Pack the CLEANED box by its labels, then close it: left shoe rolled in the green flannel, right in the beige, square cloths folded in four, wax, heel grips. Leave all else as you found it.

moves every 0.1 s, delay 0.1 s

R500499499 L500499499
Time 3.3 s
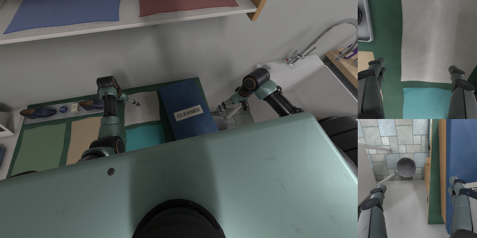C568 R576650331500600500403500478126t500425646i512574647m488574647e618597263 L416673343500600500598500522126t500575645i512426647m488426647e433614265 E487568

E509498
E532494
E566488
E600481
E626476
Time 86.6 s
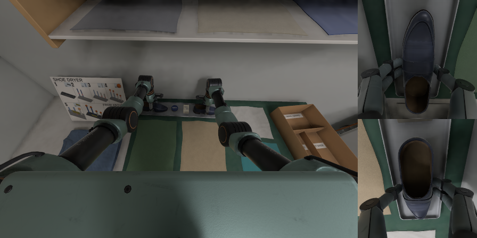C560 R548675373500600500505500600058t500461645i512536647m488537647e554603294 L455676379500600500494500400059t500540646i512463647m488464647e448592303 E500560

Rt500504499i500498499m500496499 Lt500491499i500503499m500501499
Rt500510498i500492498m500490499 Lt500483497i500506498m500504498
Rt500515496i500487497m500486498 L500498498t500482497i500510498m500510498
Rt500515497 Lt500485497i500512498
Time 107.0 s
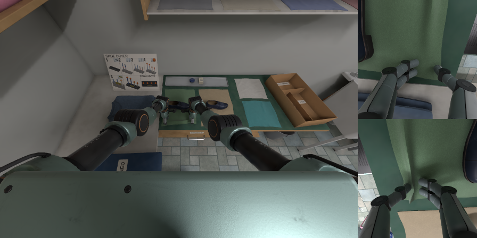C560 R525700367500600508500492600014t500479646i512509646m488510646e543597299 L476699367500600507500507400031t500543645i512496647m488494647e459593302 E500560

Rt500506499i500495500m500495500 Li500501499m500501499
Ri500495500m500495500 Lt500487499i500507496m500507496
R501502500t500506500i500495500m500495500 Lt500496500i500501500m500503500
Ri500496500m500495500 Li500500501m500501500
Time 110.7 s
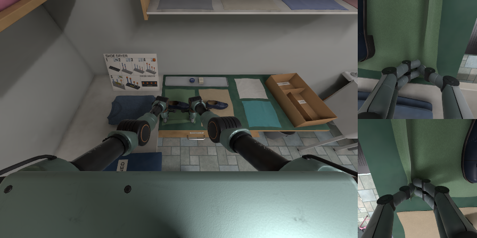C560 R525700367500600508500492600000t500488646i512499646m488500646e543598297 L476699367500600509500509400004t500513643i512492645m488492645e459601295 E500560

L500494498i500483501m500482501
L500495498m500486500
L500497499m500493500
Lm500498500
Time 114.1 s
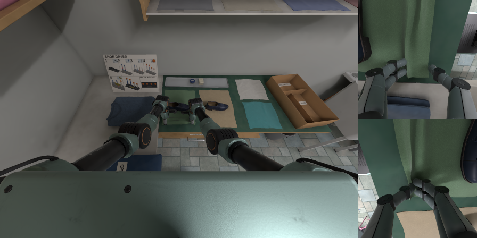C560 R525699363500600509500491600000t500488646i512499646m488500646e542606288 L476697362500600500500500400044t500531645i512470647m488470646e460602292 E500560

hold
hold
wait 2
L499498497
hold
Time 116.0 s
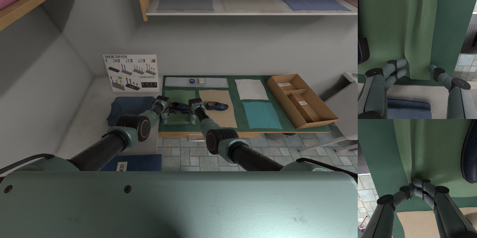C560 R525700363500600509500491600000t500488646i512499646m488500646e542606288 L477699362500600500500500400044t500531645i512470647m488470646e459597297 E500560

hold
hold
L499499496t500496500i500505500m500504500
Lm500505500
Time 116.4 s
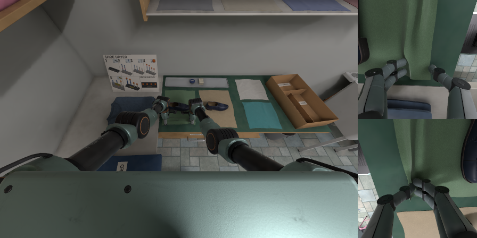C560 R525700363500600509500491600000t500488646i512499646m488500646e542606288 L477700362500600500500500400044t500531645i512470647m488470646e459595299 E500560

Lt500496500i500505500
Lt500496500i500505500m500505500
L499499495499500500500t500496500i500506500m500505500
Lt500496500m500505500
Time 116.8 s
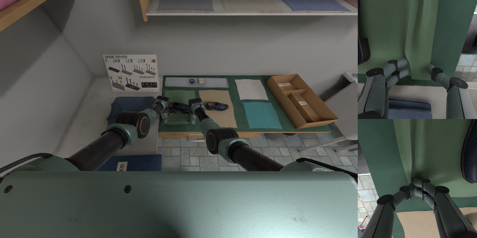C560 R525700363500600509500491600000t500488646i512499646m488500646e542606288 L477700363500600501500501400035t500525645i512471647m488475646e459595299 E500560

Lt500496500i500501499m500505500
Lt500496500m500505500
Lt500496500m500505500
Lt500496500m500506500
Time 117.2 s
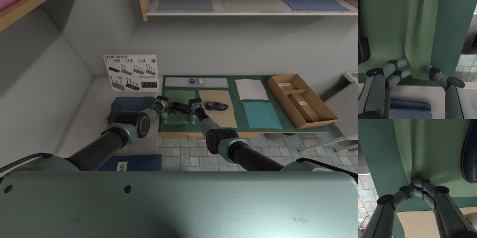C560 R525700363500600509500491600000t500488646i512499646m488500646e542606288 L477700362500600501500501400029t500521645i512472646m488478647e459594299 E500560

Lt500496500
Lt500496500i500499500m500501499
Lt500496500m500501499
Lt500496500
Lt500496500
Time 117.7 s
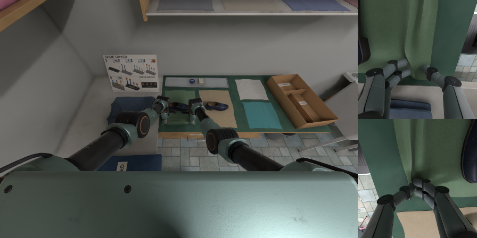C560 R525700363500600509500491600000t500488646i512499646m488500646e542606288 L477700362500600501500501400023t500515645i512472646m488478647e459594299 E500560

Lt500496501m500501500
Lt500496501
Lt500495500
Lt500494500
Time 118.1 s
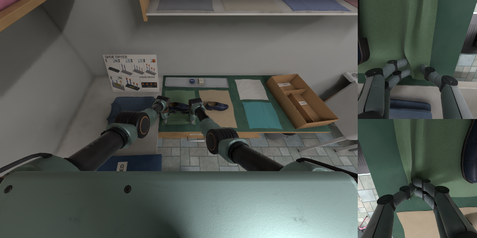C560 R525700363500600509500491600000t500488646i512499646m488500646e542606288 L477700362500600500500500400020t500511646i512471646m488477647e459594299 E500560

Lt500493499
Lt500494499
Lt500495498i500503500m500505499
Lt500487493i500511498m500513496
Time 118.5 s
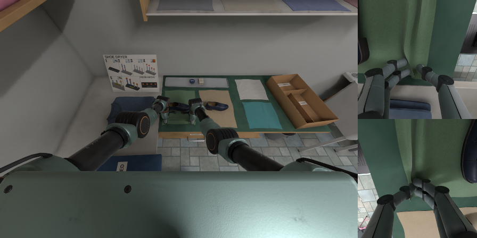C560 R525700363500600509500491600000t500488646i512499646m488500646e542606288 L477700362500600500500500400014t500505646i512471646m488477647e459594300 E500560

Lt500480487i500518495m500520493
Lt500480487i500519495m500520493
hold
hold
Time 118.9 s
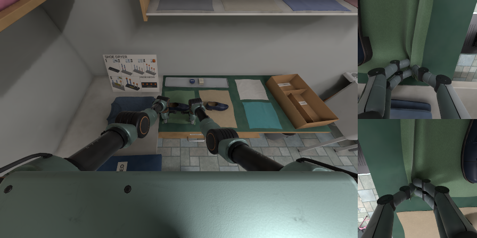C560 R525700363500600509500491600000t500488646i512499646m488500646e542606288 L477700362500600500500500400000t500497641i512477645m488482646e459594299 E500560

hold
Li500514495
Lm500519493
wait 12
R500497500 L500497497
R500494500499500500500 L500495498e500504497
R500489502498500500500 L501491500
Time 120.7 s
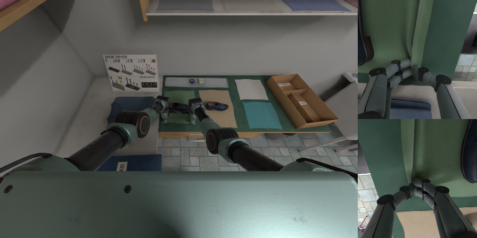C560 R525699363500600508500492600000t500488646i512499646m488500646e542606288 L477699362500600500500500400000t500497641i512479645m488482646e459594299 E500560

R500485502497500500500 L500486500
R500482503496500500500 L500481500i500513496
R500481504496500500500 L499481500
R500481505497500500500 L500480503
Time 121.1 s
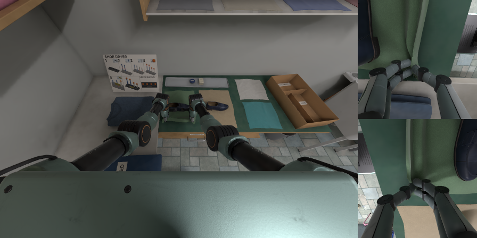C560 R525694365500600503500497600000t500488646i512499646m488500646e542604290 L477694363500600500500500400000t500497641i512479645m488482646e460601293 E500560

R501482506497500500500 L499481504
R500482507 L500482504
R500482508 L500483504
R500484507 L500484505
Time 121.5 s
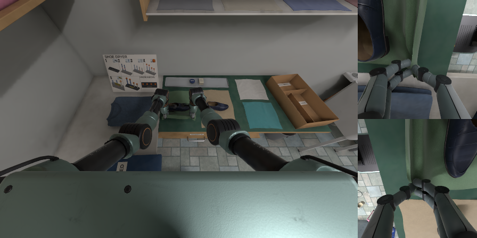C560 R525687368500600500500500600000t500488646i512499646m488500646e542600294 L477687365500600500500500400000t500497641i512479645m488482646e461603291 E500560

R501486506 L500485504
R501489503 L500489503
R500492502 L500492501
R500495500 L500495500
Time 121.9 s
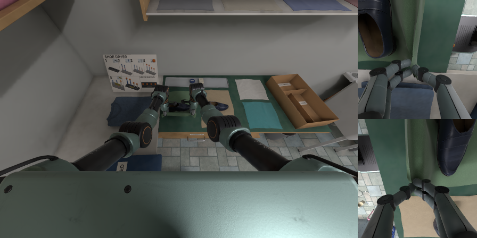C560 R525682371500600500500500600000t500488646i512499646m488500646e542597297 L477683368500600500500500400000t500497641i512479645m488482646e461602292 E500560

hold
hold
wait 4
R501498497
hold
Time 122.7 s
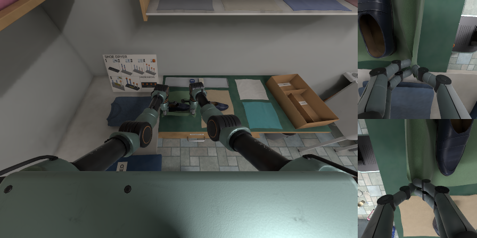C560 R525682371500600500500500600000t500488646i512499646m488500646e542597297 L477682368500600500500500400000t500497641i512479645m488482646e461601293 E500560

hold
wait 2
B501500500
B502500500
B503500500
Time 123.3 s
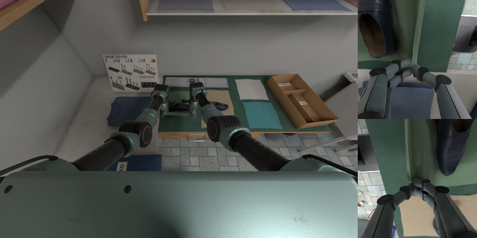C560 R525682371500600500500500600000t500488646i512499646m488500646e542597297 L477682368500600500500500400000t500497641i512479645m488482646e461601293 E500560

B504500500
B505500500
B506500500
B507500500
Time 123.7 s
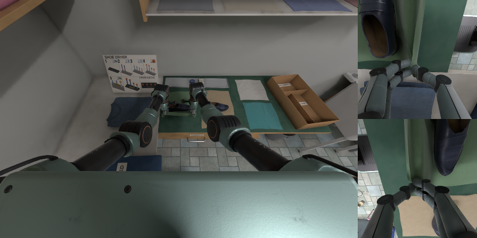C560 R525682371500600500500500600000t500488646i512499646m488500646e542597297 L477682368500600500500500400000t500497641i512480645m488482646e461601293 E500560

B508500500
B509500500
B510500500
B510500500
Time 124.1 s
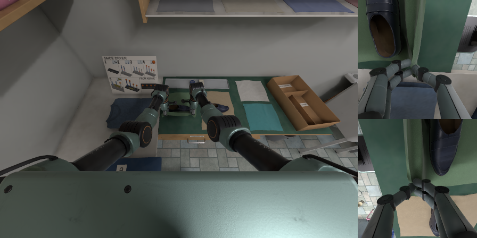C560 R525682371500600500500500600000t500488646i512499646m488500646e542597297 L477682368500600500500500400000t500497641i512480645m488482646e461601293 E500560

B511500500
B511500500
B511500500
B511500500
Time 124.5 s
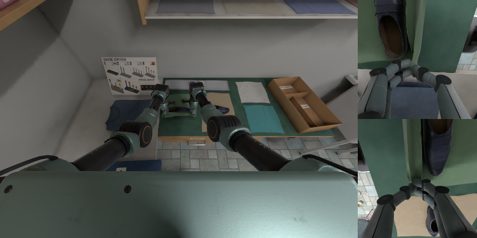C560 R525682371500600500500500600000t500488646i512499646m488500646e542597297 L477682368500600500500500400000t500497641i512480645m488482646e461601293 E500560

B511500500
B511500500
B511500500
B510500500
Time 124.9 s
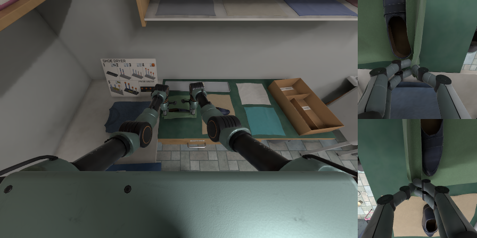C560 R525682371500600500500500600000t500488646i512499646m488500646e542597297 L477682368500600500500500400000t500497641i512480645m488482646e461601293 E500560

B510500500
B509500500
Lt500483490 B508500500
B507500500
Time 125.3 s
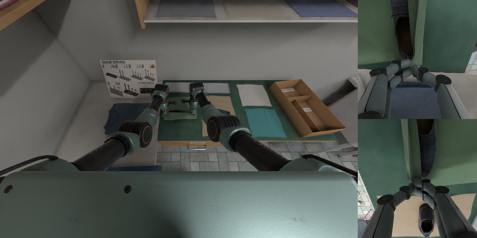C560 R525682371500600500500500600000t500488646i512499646m488500646e542597297 L477682368500600500500500400000t500497641i512480645m488482646e461601293 E500560

Li500513496 B507500500
Lt500483489i500514495m500520492 B506500500
B505500500
hold
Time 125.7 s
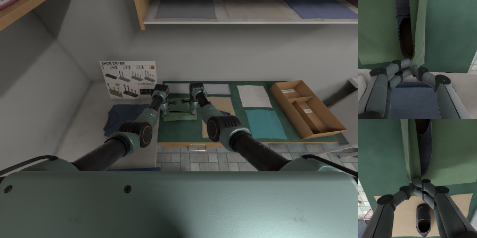C560 R525682371500600500500500600000t500488646i512499646m488500646e542597297 L477682368500600500500500400000t500496642i512479645m488481646e461601293 E500560

B502500500
hold
R500498497
B501500500
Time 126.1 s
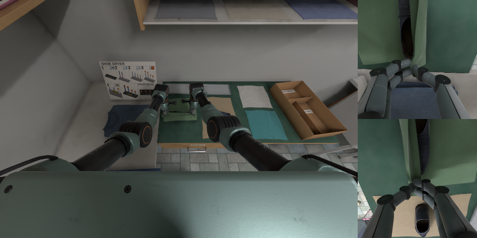C560 R525682371500600500500500600000t500488646i512499646m488500646e542597297 L477682368500600500500500400000t500496642i512479645m488481646e461601293 E500560

B503500500
B504500500
B504500500
B504500500
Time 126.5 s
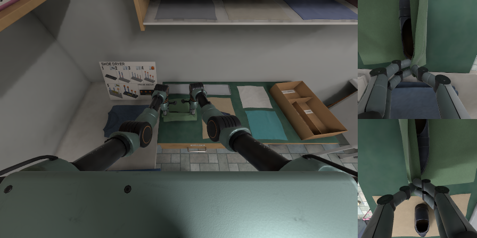C560 R525682371500600500500500600000t500488646i512499646m488500646e542597297 L477682368500600500500500400000t500496642i512479645m488481646e461601293 E500560

B505500500
B506500500
B505500500
B505500500
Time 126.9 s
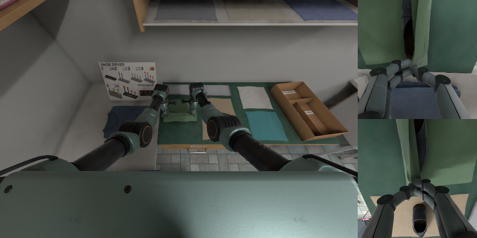C560 R525682371500600500500500600000t500488646i512499646m488500646e542597297 L477682368500600500500500400000t500496642i512480645m488481646e461601293 E500560

B504500500
B504500500
hold
hold
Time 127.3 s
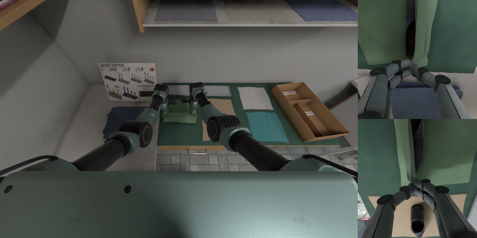C560 R525682371500600500500500600000t500488646i512499646m488500646e542597297 L477682368500600500500500400000t500496642i512480645m488481646e461601292 E500560

hold
hold
L500498497 B501500500
L500499495 B503500500
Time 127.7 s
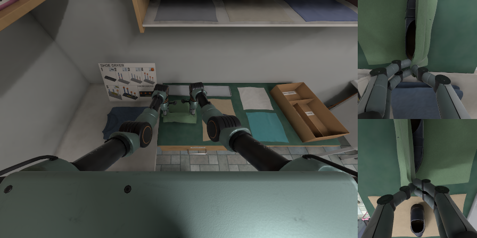C560 R525682371500600500500500600000t500488646i512499646m488500646e542597297 L477682368500600500500500400000t500496642i512480645m488481646e461601293 E500560

L500499493 B506500500
L500499492 B508500500
L500499492 B508500500
hold
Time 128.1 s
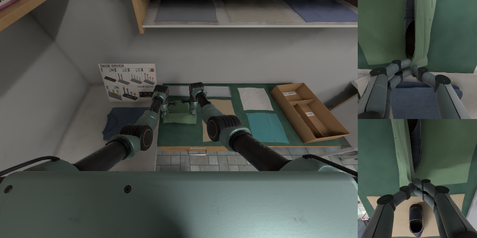C560 R525682371500600500500500600000t500488646i512499646m488500646e542597297 L477682366500600500500500400000t500496642i512480645m488481646e462604290 E500560

B502500500
hold
L499498496
hold
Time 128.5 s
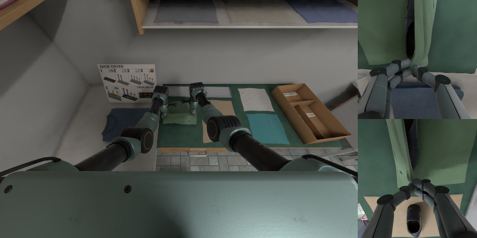C560 R525682371500600500500500600000t500488646i512499646m488500646e542597296 L477682365500600500500500400000t500496642i512480645m488481646e462605288 E500560

hold
L500499500
hold
hold
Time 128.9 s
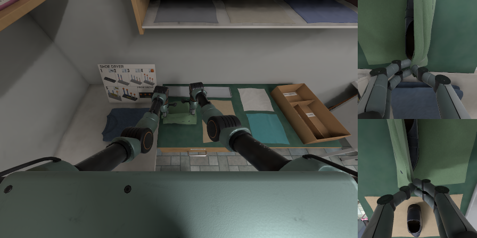C560 R525682371500600500500500600000t500488646i512499646m488500646e542597297 L477682365500600500500500400000t500496642i512480645m488481646e462605288 E500560

hold
hold
R500499498
R500500499 L500499500
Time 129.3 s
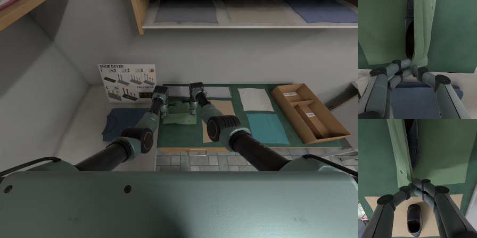C560 R525682371500600500500500600000t500488646i512499646m488500646e542597297 L477682365500600500500500400000t500496642i512480645m488481646e462605288 E500560

R500501499
R500502498 L499499501
R500503498 L499499501
R500504498 L500499501
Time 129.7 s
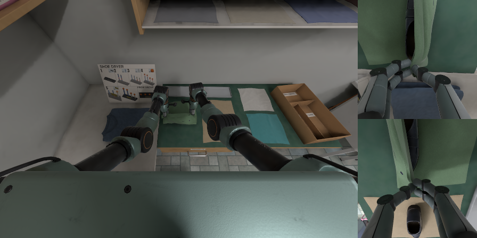C560 R525683371500600500500500600000t500488646i512499646m488500646e542596298 L477682365500600500500500400000t500496642i512480645m488481646e462605289 E500560

R500504499 L500500501
R500504499 L500500502
R500503498
R500502497e501484511 L500499501
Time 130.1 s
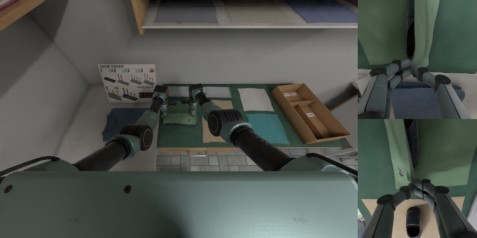C560 R525685372500600500500500600000t500488646i512499646m488500646e542592302 L477682366500600500500500400000t500496642i512480645m488481646e461603291 E500560

Re501489507
R501498497
hold
hold
